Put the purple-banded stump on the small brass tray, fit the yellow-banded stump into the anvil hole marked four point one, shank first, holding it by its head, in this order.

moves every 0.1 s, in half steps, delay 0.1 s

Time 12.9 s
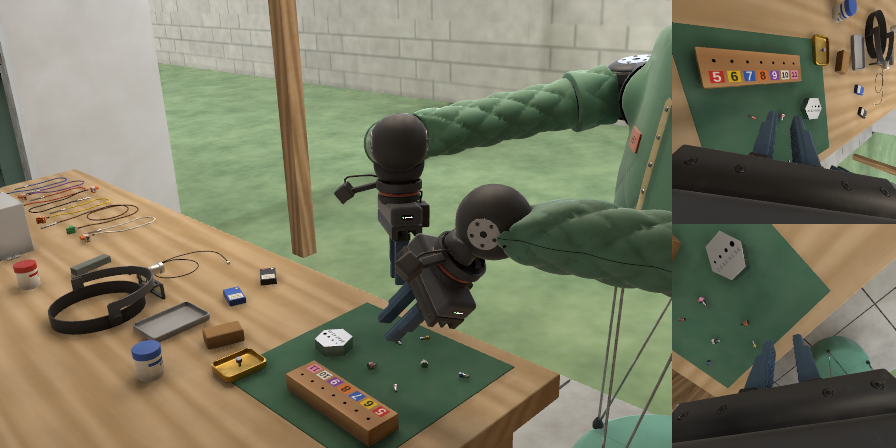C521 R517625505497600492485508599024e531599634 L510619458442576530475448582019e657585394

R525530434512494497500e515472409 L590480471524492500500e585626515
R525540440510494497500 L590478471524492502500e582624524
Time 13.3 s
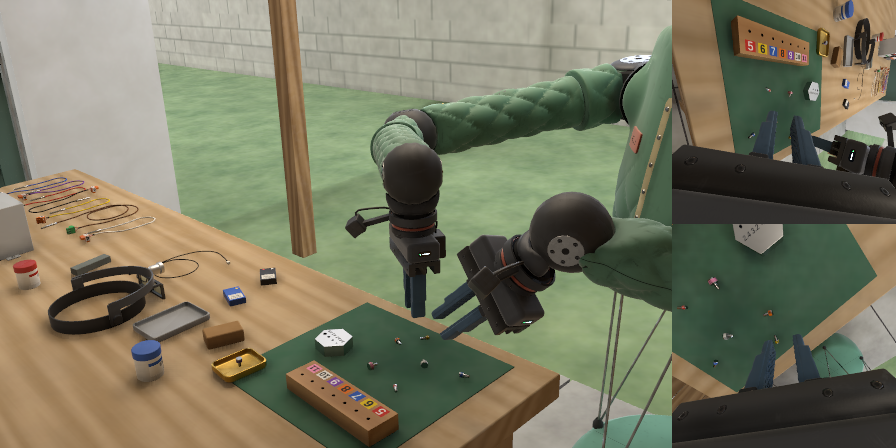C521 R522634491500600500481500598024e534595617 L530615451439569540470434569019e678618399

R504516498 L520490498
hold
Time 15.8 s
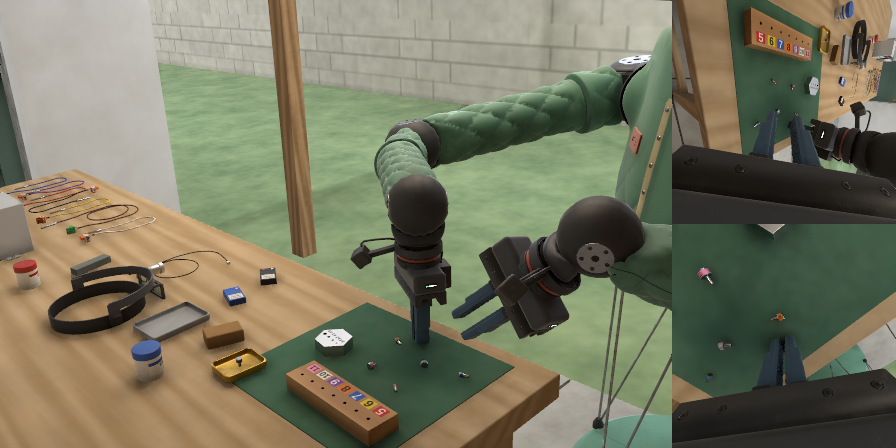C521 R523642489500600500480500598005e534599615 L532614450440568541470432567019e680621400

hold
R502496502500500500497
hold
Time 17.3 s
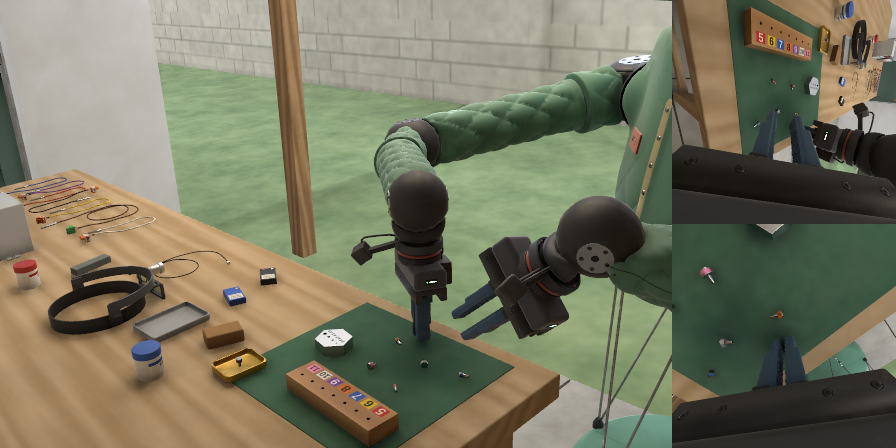C521 R523639490500600499481501598005e534598615 L532615450440568541470432567019e680621400

R488466501483522491500 L500496504500500500497
R484480501479526488500 L495496516
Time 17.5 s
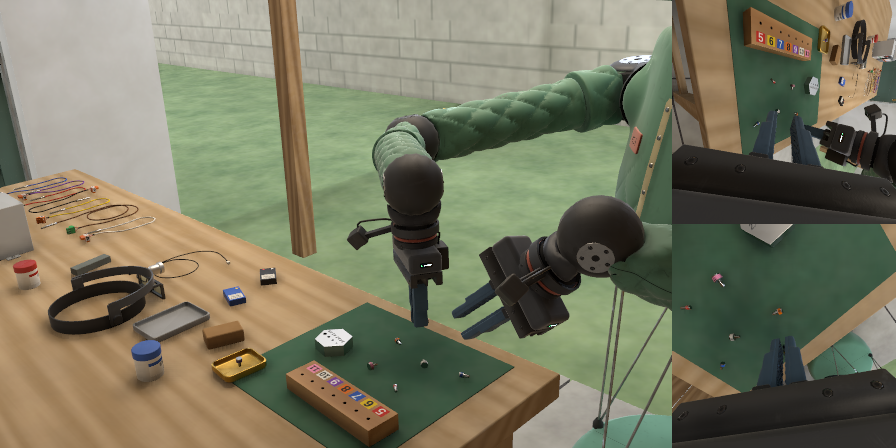C521 R522634490502600495487505599005e534597617 L532614450440568541470432567019e680621400

R482486501479528488500 L488494529
R484488503479528486500 L483494543
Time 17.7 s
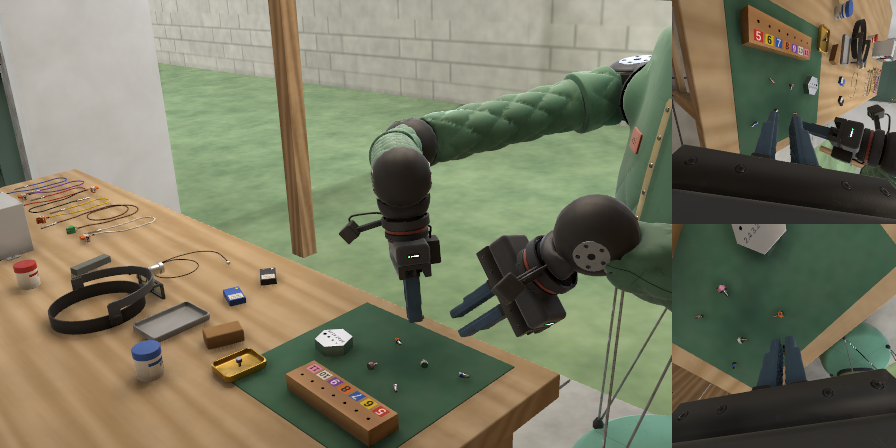C521 R520633489506599487497513599005e533599619 L531614452440568541470432567016e679620400

R486486503479528486500 L478494554
R484486503481526483500 L477496560
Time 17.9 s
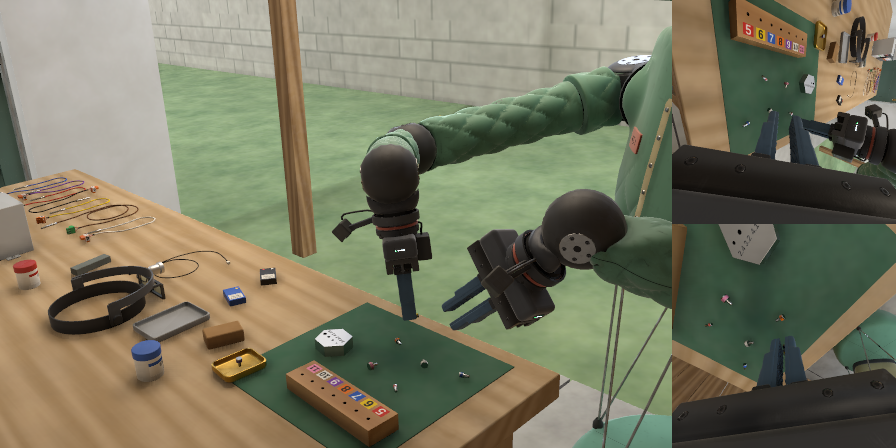C521 R518632490510597478510521597005e533604624 L528614458440568541470433567016e675615398

R484486501481526483500 L473494566
R486486501481526481500 L473494566
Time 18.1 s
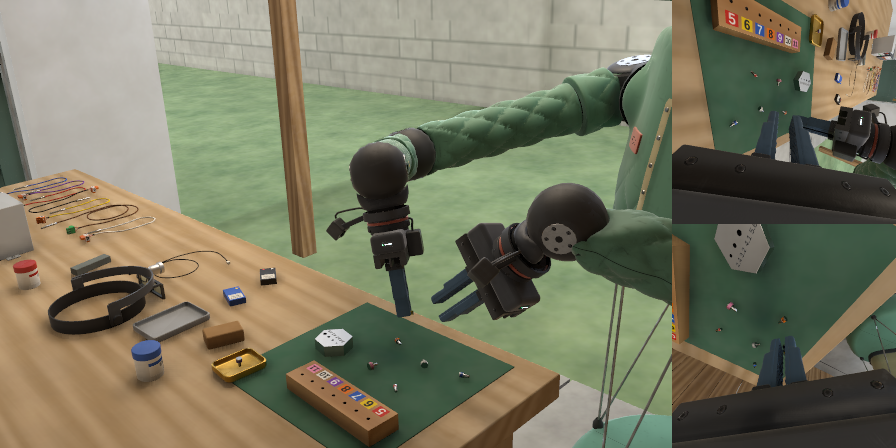C521 R516631490513595472518525595005e533606626 L526614463440568541470433567016e673612397

R486486503481528481500 L471494566
R486486503482526479500 L473494564
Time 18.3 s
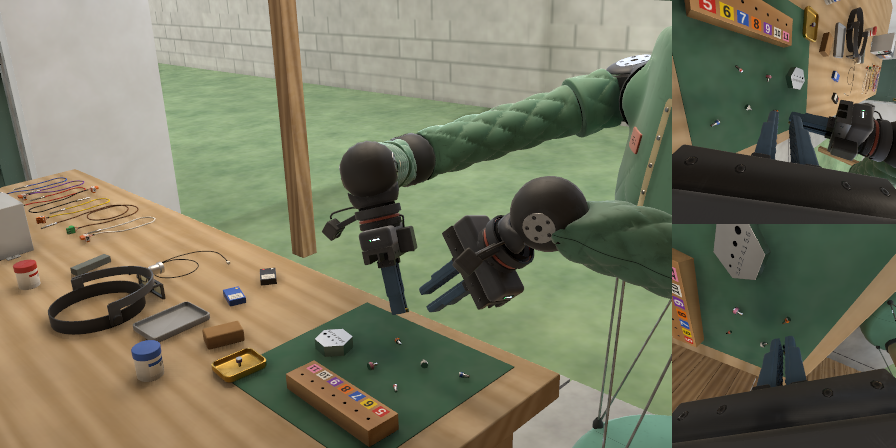C521 R514629490517591462532531590005e533611630 L522614471440568541470433567016e666601395

R486484501482524479500e510544503 L475494562
R484484501482524477500 L478498556
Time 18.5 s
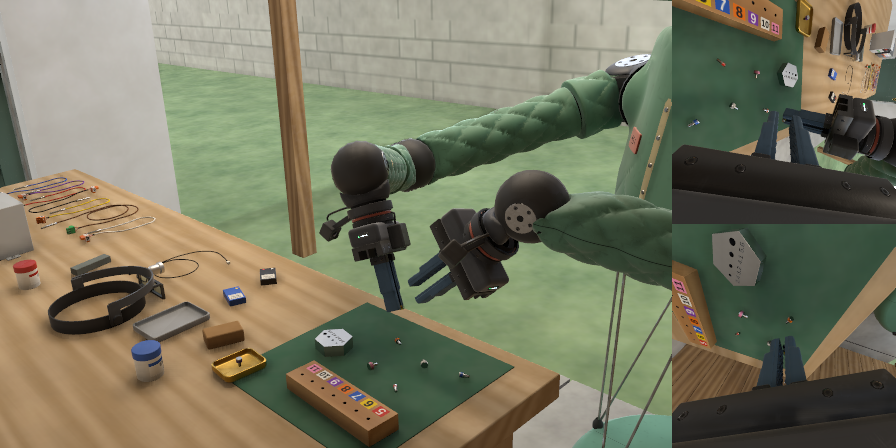C521 R513628490520587455542533584005e534615631 L519614477440568541470433567016e661593394

R484484503484524477500 L480500548
R484484503484522477500 L483502535
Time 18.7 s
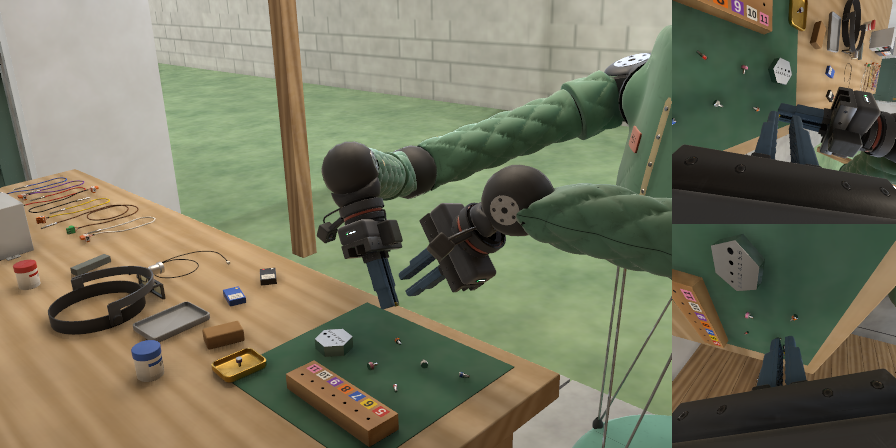C521 R511627490523584450550534580005e534618632 L517614481440568541470433567016e659588394

R486484501484522475500 L486504527
R486484501484522475500 L486510521
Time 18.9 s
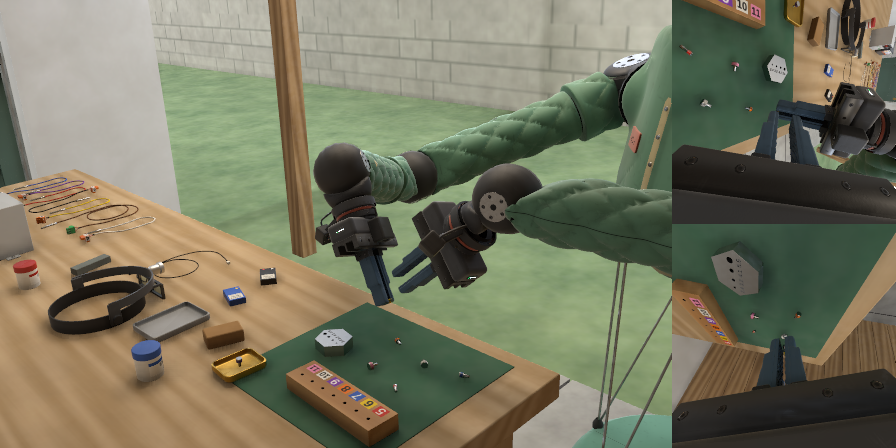C521 R509625490526577442561533572005e536623634 L514615485440568541470433567016e654580395

R486486503486520477500 L485512517
R488488505488514481500 L487514515
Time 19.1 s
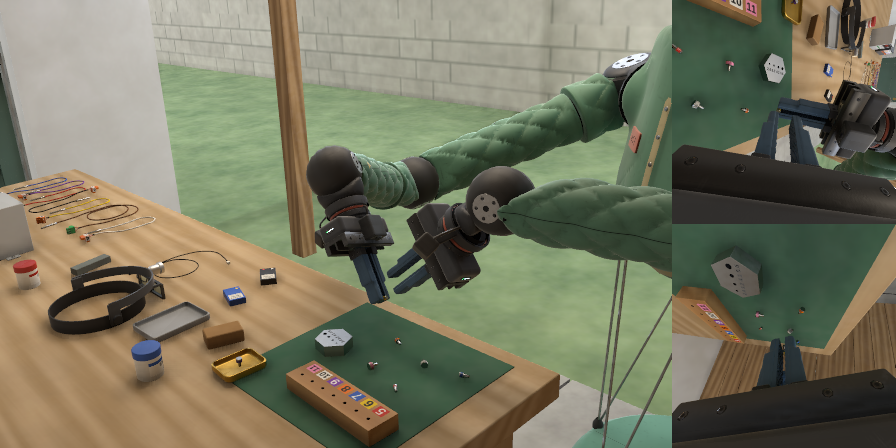C521 R508624490527573438567532567005e536625635 L513616486440568541470432567016e653578395

R492490503491510485500 L489512513e474476504
Le480486504
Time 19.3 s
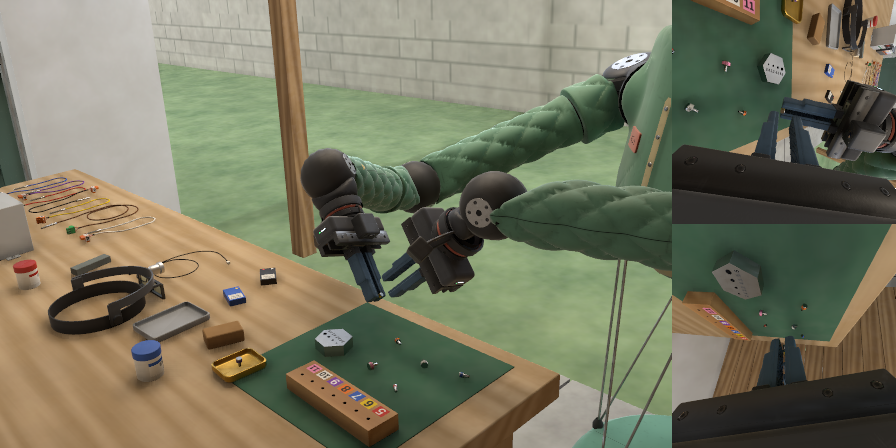C521 R506624490529569434572529563005e537628636 L511618488440568541470433567016e650574395

L500500504
R504494502500500500500
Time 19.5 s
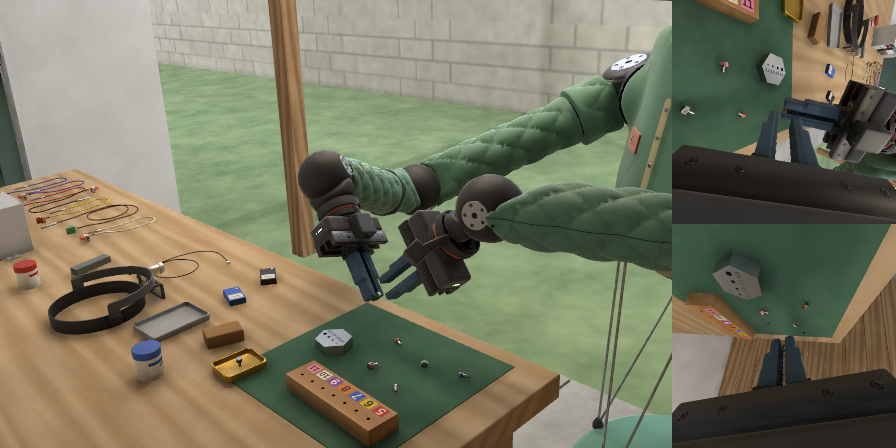C521 R506623490530568433574529561005e537629636 L511619488440568541470432567016e649574396

hold
L502498504
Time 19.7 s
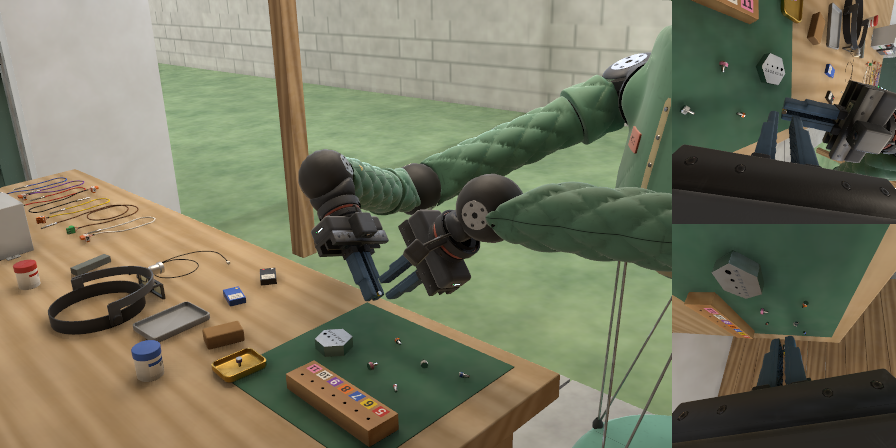C521 R506623490530568433574528561005e537629636 L511619488440568541470432567016e649574396

L496504506
L491510511
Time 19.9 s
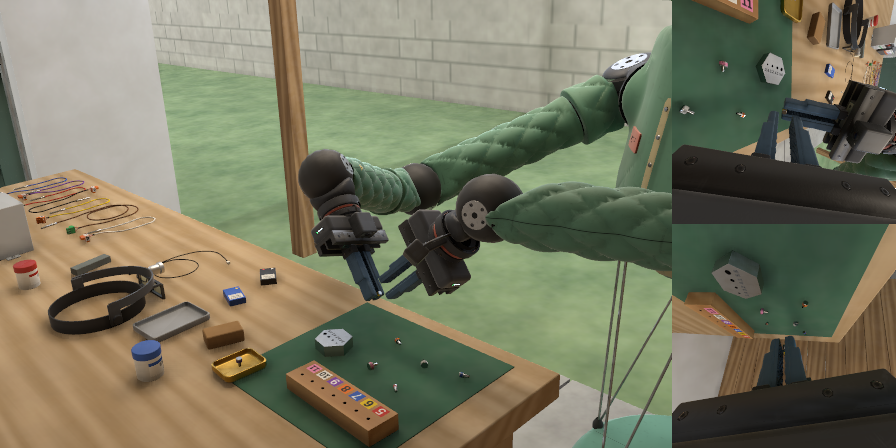C521 R506623490530568433574528561005e537629636 L511619488440568541470432567016e649573396

L489512511
L493506509
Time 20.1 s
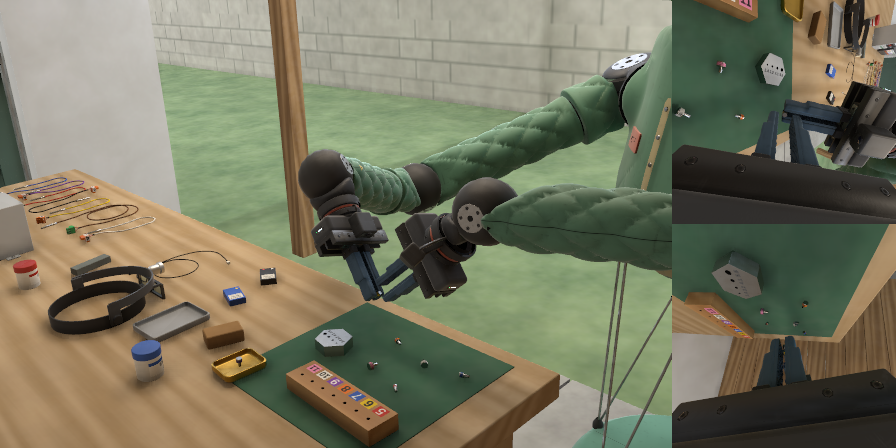C521 R506623490530568433574528561005e537629636 L509621489440568541470432567016e647572396

R502496502 L498502504
hold
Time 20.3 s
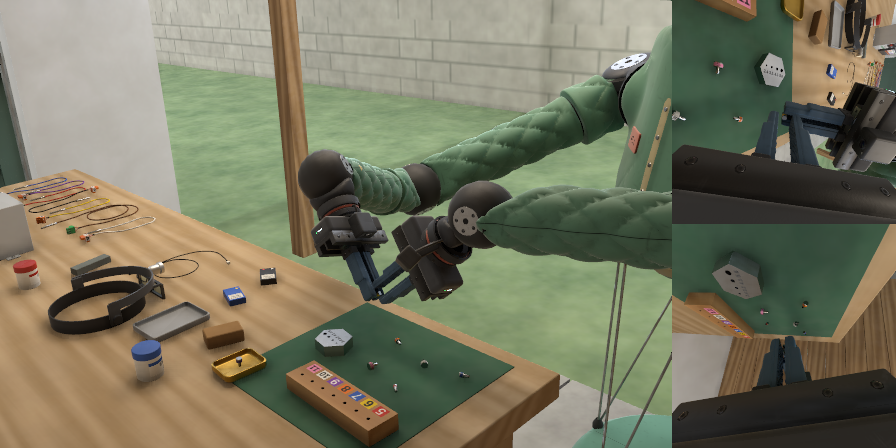C521 R506623490530568433574528562005e537629636 L508621490440568541470432567016e645570396

hold
L502496502500500500491
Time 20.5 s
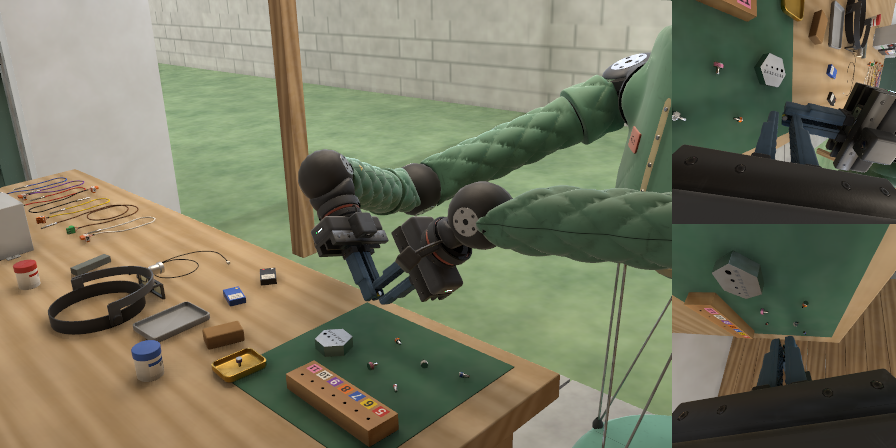C521 R506623490530568433574528562005e537629636 L508622490440568541470432567016e645570396

hold
hold
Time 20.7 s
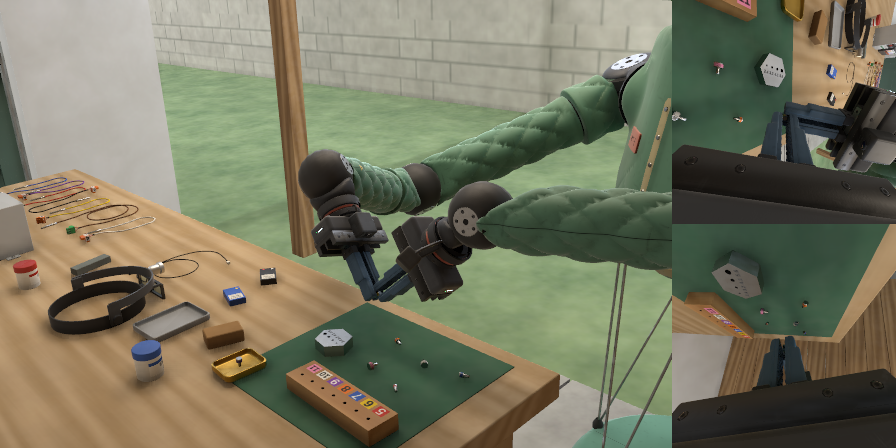C521 R506623490530568433574528562005e537629636 L508622490440568541470432567005e645570396

hold
hold
L502496504500500502497
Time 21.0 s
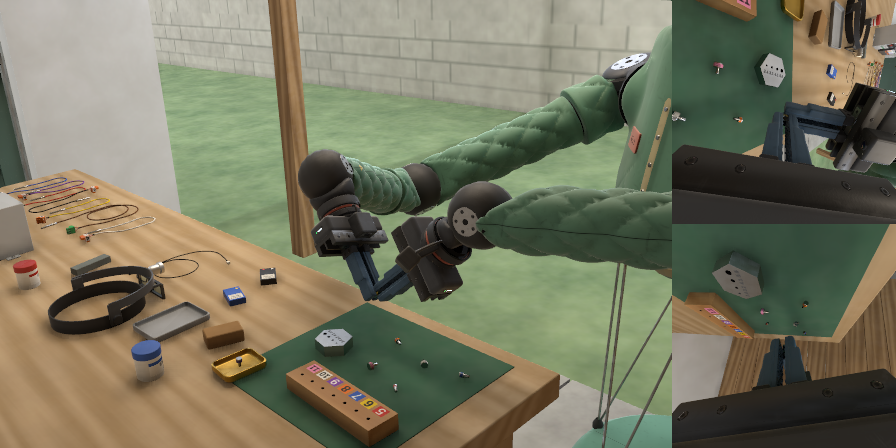C521 R506623490530568433574528561005e537629636 L508622490440568541470432567005e645569396

hold
L504496502500500500500
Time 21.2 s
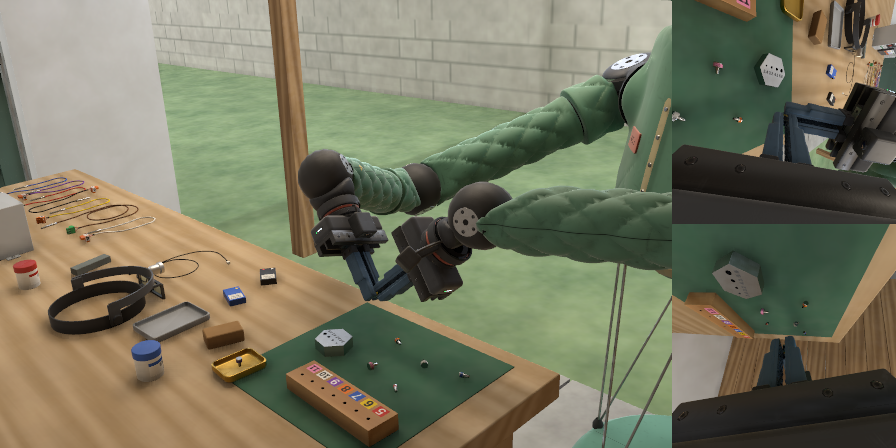C521 R506623490530568433574528562005e537629636 L508621490439568541470432567005e645570396

L504496502500500500507
R502498502500500500513
hold
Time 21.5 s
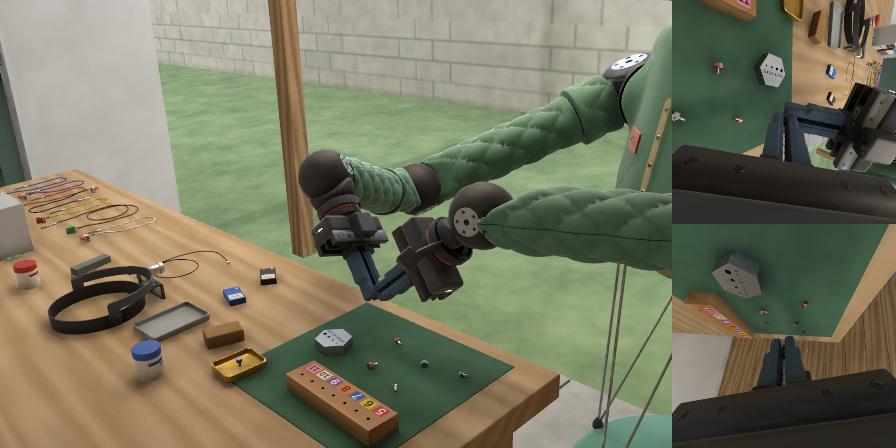C521 R506623490530568433573528562009e537629636 L508622490439568541470432567005e645570396

hold
hold
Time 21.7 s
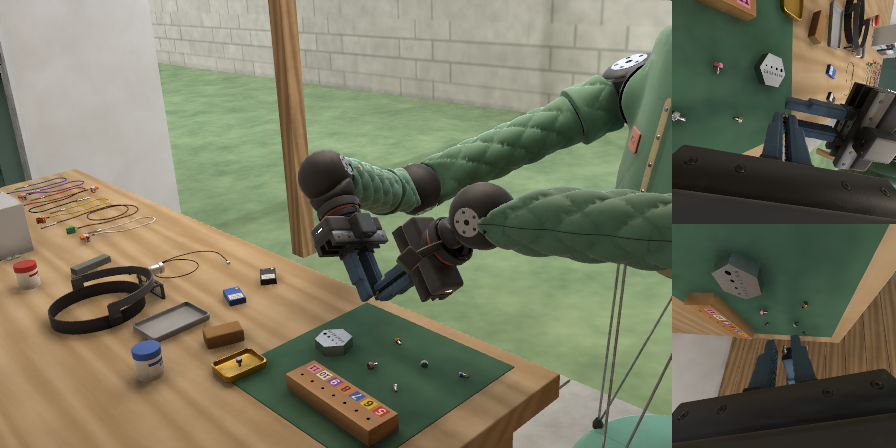C521 R506623490530568433574528562018e537629636 L508621490439568542470432567005e646570396

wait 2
R494480521
R483464541 L502496502498500498500
R469458569 L500494500495500492500
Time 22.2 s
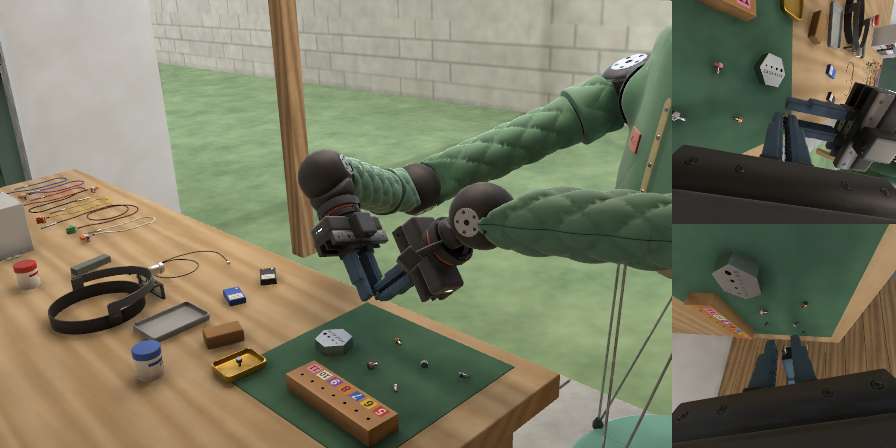C521 R506623491530568433574528562018e537629636 L508622490439568542470432567005e646570396

R462464583 L494494498491500487500
R455474596 L484502499484500477500
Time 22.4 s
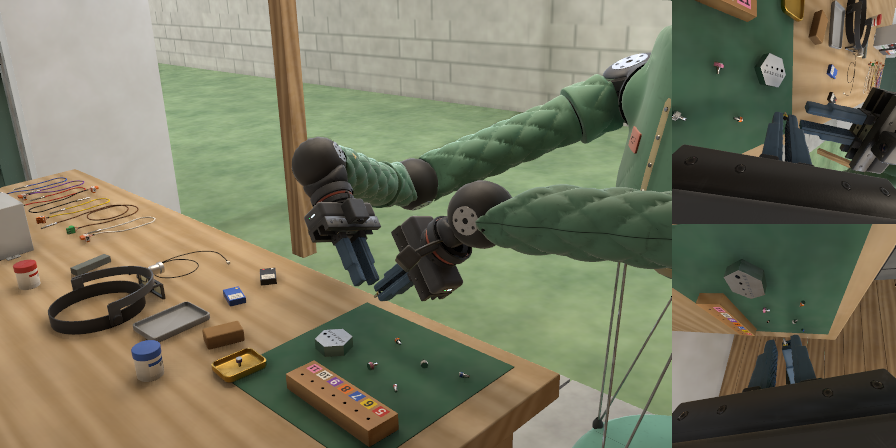C521 R501618499530568433574528562018e536626644 L508621489442570540468434568005e643566397

R455480596e500500548 L474510502480500471500
R453484596 L468512502475500468500
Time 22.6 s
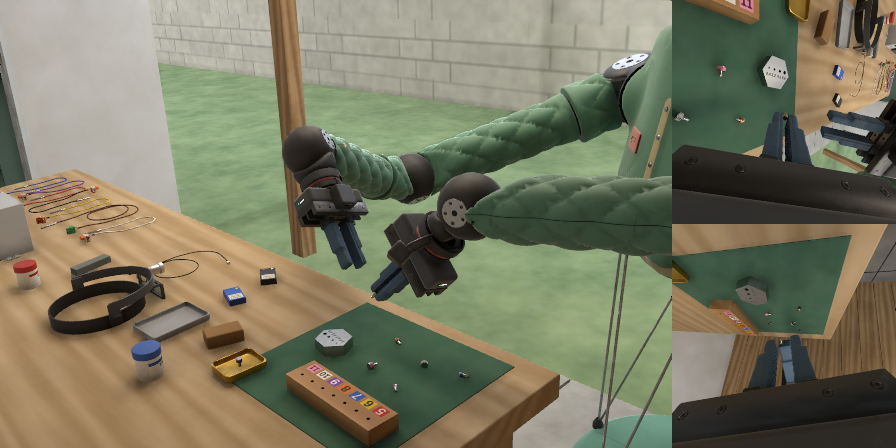C521 R496615509530568433574528561018e535626651 L506622489448577536463441572005e635556400

R459486587 L468512502475500468500
R467486571 L468512502475500468500
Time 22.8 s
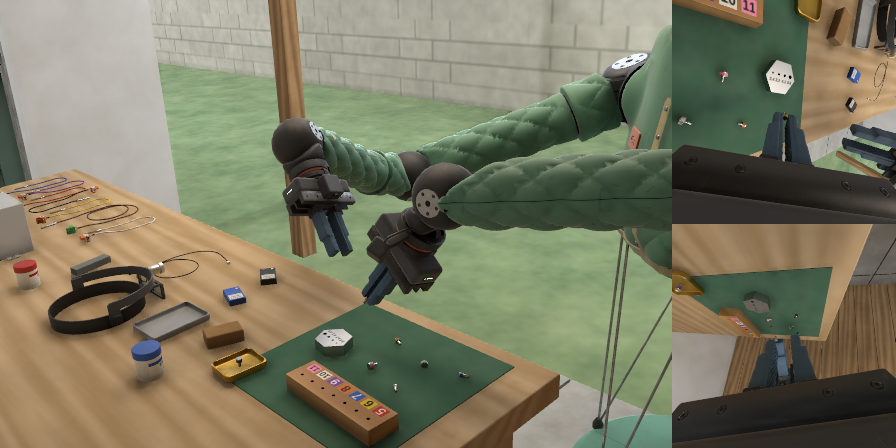C521 R493615516530568433574528561018e536626653 L503623489455584531458449575005e631551403

R480490550 L470512502477500468500
R490492527 L468510500477500466500
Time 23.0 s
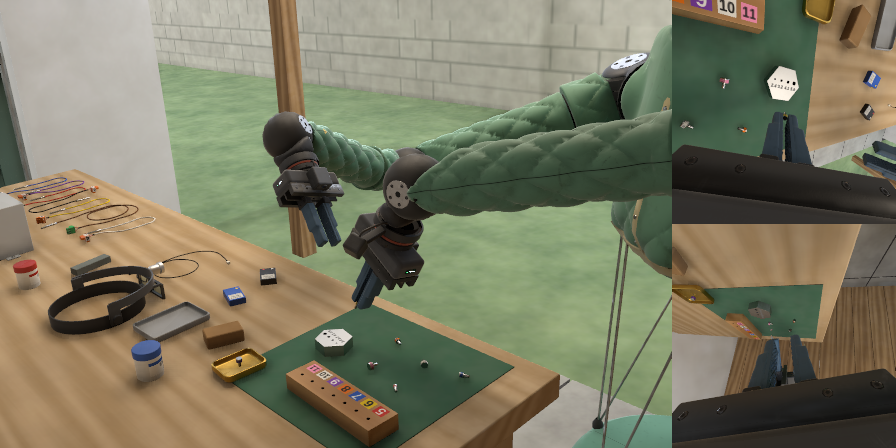C521 R489614524530568433574528562018e535625658 L499625489465591524453461579005e621541409

R499496510 L470508500477500468500
L470508500478500470500
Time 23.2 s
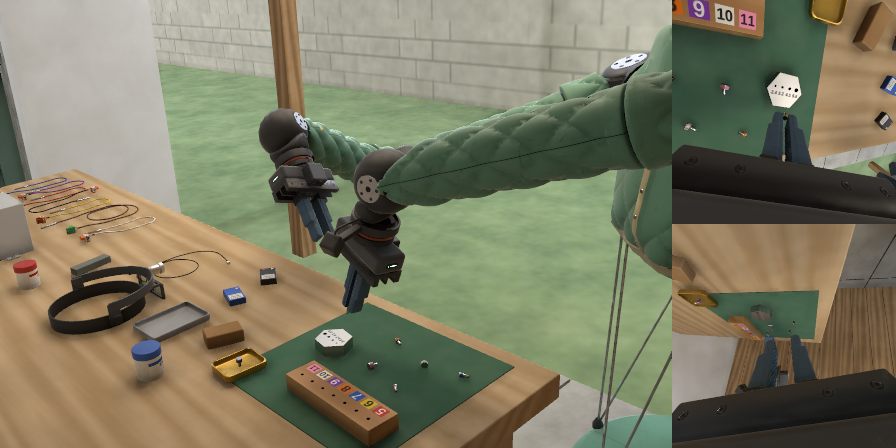C521 R487613527530568433574528562018e535625660 L496627489476596517449473582005e611534416

L472508500478500472500
L478510502482500477500e415488565
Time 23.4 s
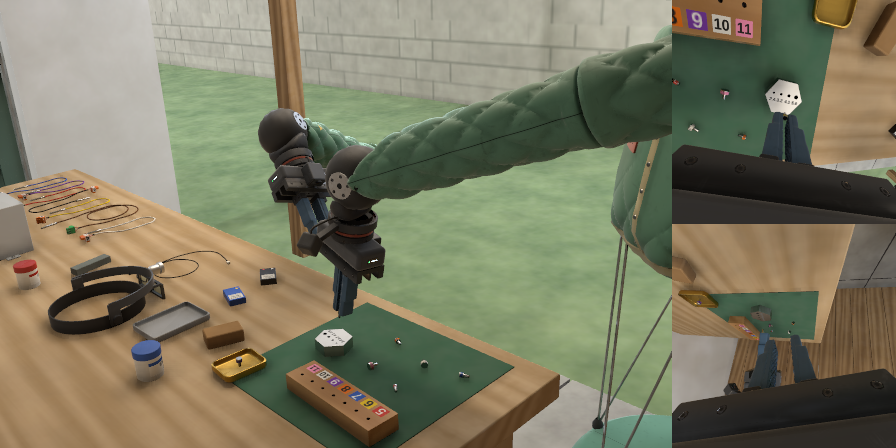C521 R487613527530568433574528562018e535625661 L492628489490599507446488583005e598526427

L486512503489500485500e437504543
R504496502 L496514500
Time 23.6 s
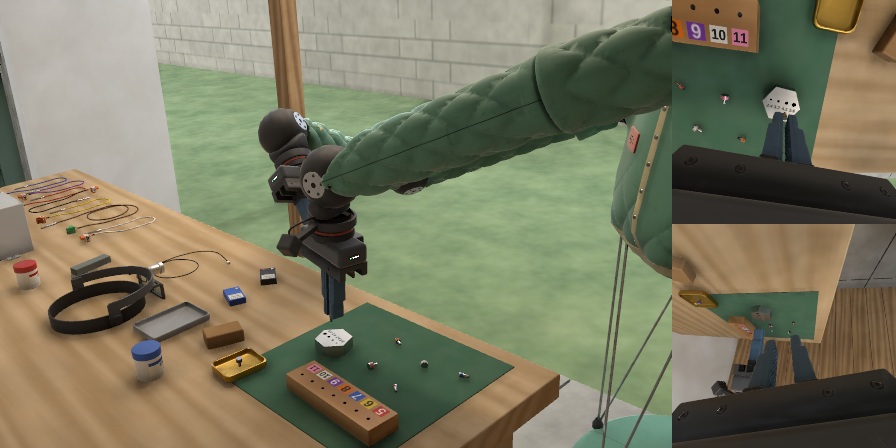C521 R487613527530568433574528562018e535625660 L490629489496600502446496584005e595526429

L502510502498500498500
L504504500
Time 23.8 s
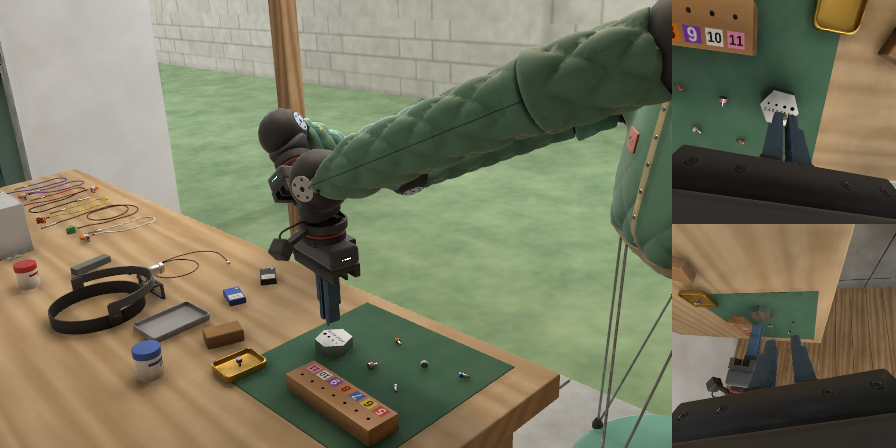C521 R487613527530568433574528562018e535625661 L489632489500600500446499584005e592526431

R502496502
hold
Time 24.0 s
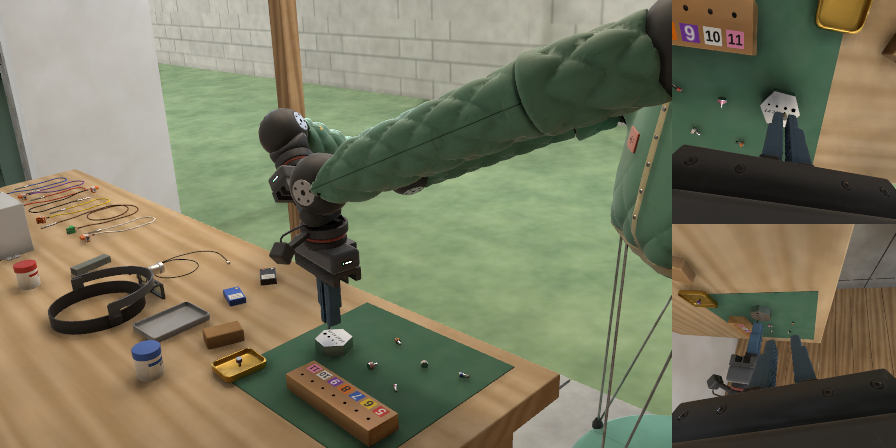C521 R487613527530568433574528562018e535625661 L489632489500600500446500584005e591526432

hold
L500504502
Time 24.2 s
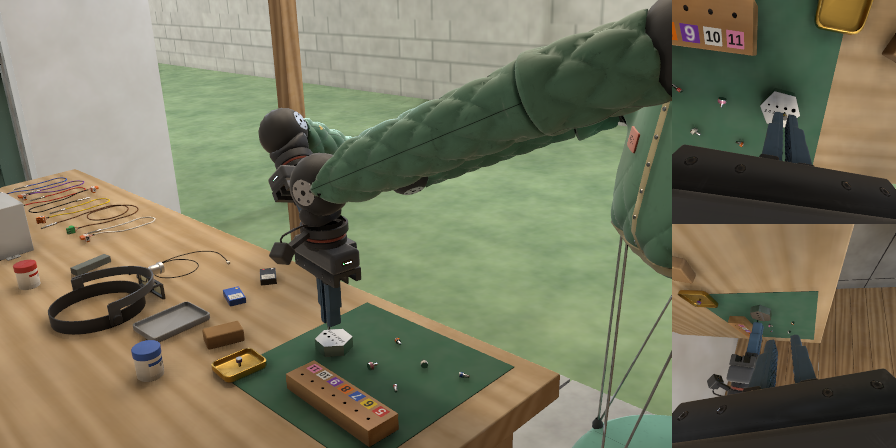C521 R487613527530568433574528562018e535625661 L489632489500600500446500584005e591526432

R502496502 L500512502
L500514502
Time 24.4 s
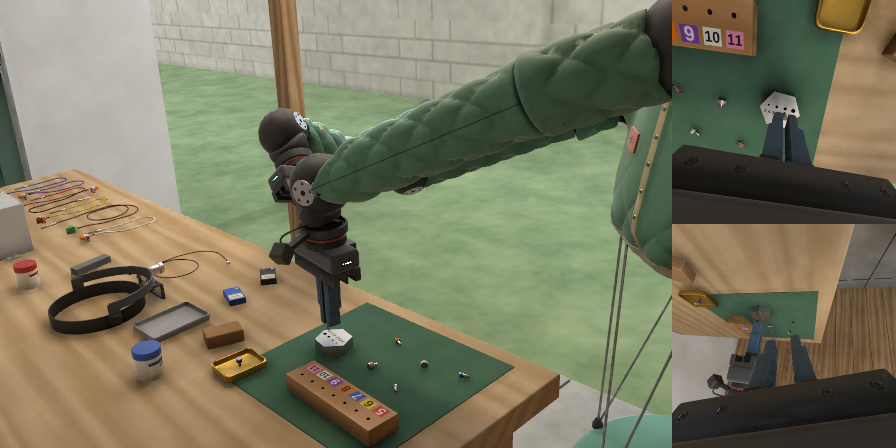C521 R487613527530568433574528562018e535625661 L489633489500600500446500584005e591526432

L502508502
L502504504
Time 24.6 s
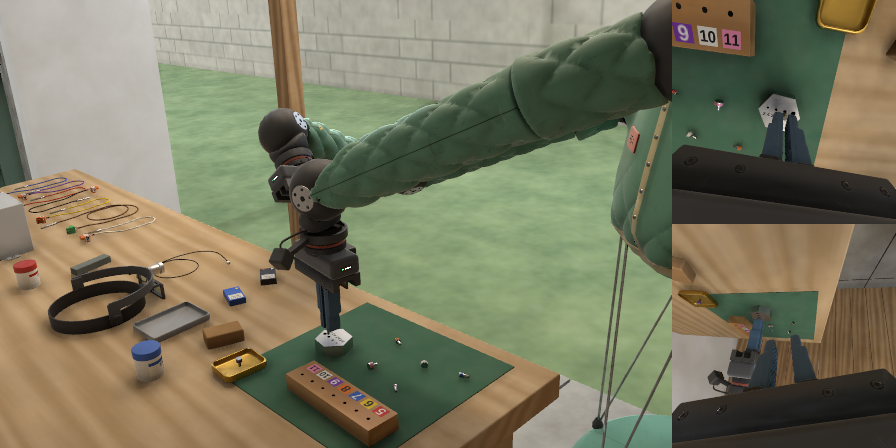C521 R487613527530568433574528562018e535625661 L488635489500600500446500584005e590527432

L502502502
L502500502
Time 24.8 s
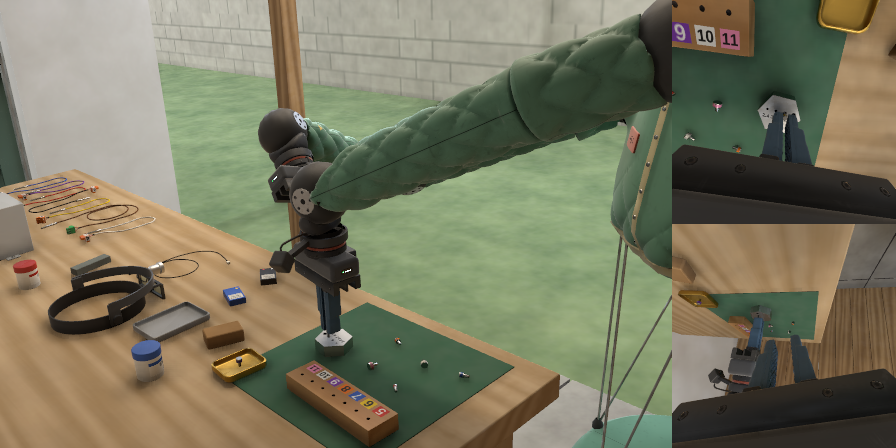C521 R487613527530568433574528562018e535625661 L489635489500600500446500584005e590527432

hold
hold
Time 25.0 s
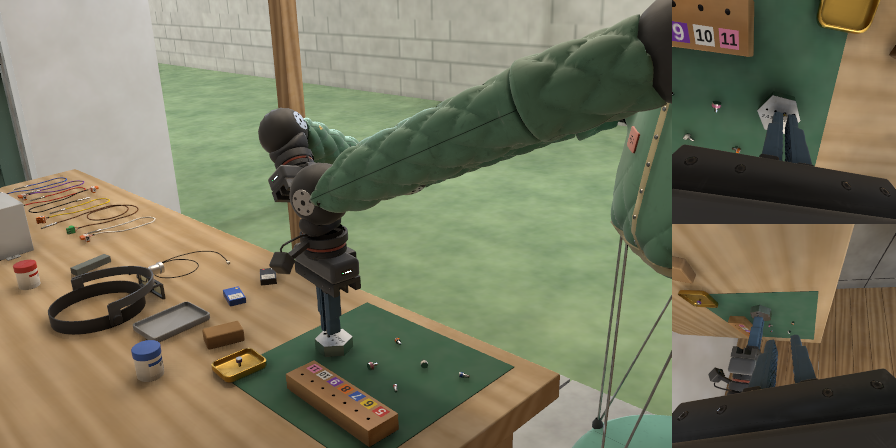C521 R487613527530568433574528562018e535625661 L489636489500600500446500584005e590527432

hold
L502498502
L502502502
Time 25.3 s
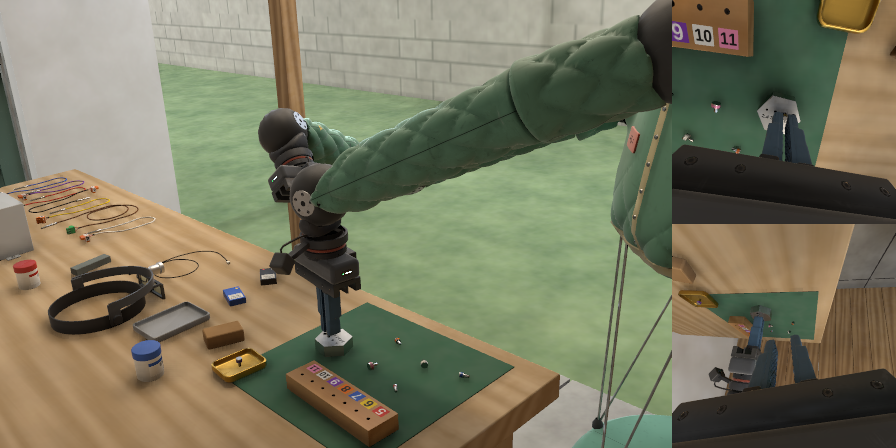C521 R487613527530568433574528562018e535625661 L489636489500600500446500584005e590527432

L502506502
L502506502
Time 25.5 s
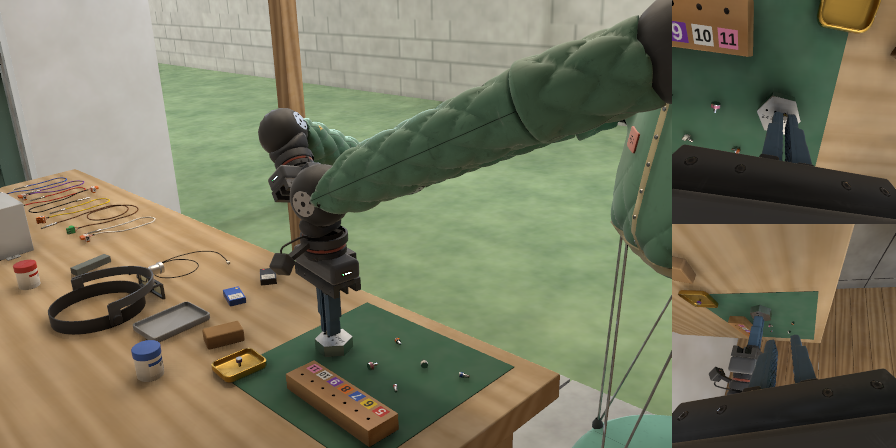C521 R487613527530568433574528562018e535625661 L489637489500600500446500584005e590527432

L502502502
hold
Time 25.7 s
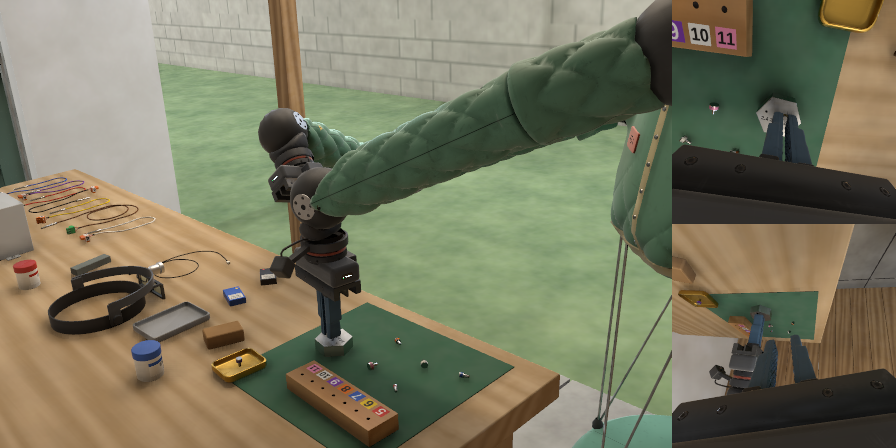C521 R487613527530568433574528562018e535625661 L489637489500600500446500584005e589527432

hold
L502500502500500498515
hold
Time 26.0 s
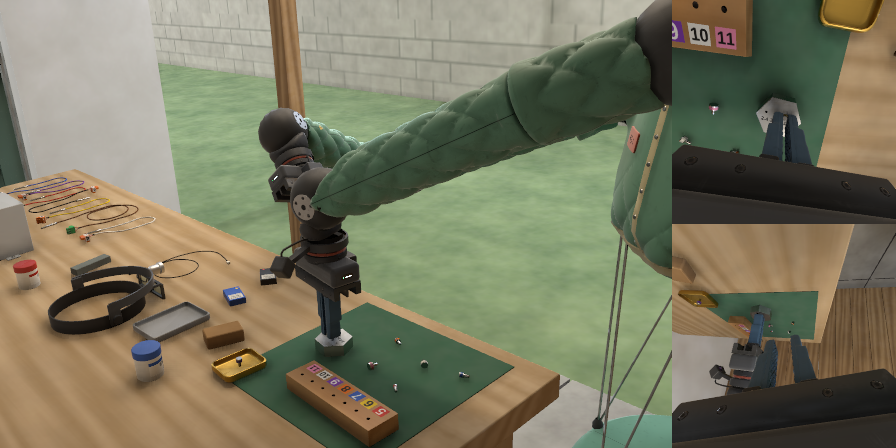C521 R487613527530568433574528562018e535625661 L489637489500600500446500584005e589527432

L502500502500500500500
hold
